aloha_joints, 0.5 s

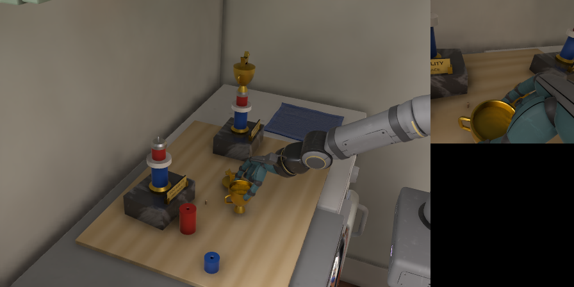R joints -84 38 -68 122 20 5 75, 525 136 84, 42 36 -83, 64 -77 0, 35, tips 12 8 105, 12 74 106, 5 37 57. Torso joints 536. Base. Camera 281 936 702, 31 -80 -52, -92 -39 4
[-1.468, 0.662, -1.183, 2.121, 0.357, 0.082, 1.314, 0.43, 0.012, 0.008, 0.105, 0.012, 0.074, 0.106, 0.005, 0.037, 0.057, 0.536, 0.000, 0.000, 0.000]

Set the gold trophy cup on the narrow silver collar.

[-1.399, 0.535, -1.239, 1.821, 0.278, 0.364, 1.173, 0.25, 0.013, 0.029, 0.102, 0.014, 0.054, 0.104, 0.005, 0.037, 0.054, 0.536, 0.000, 0.000, 0.000]
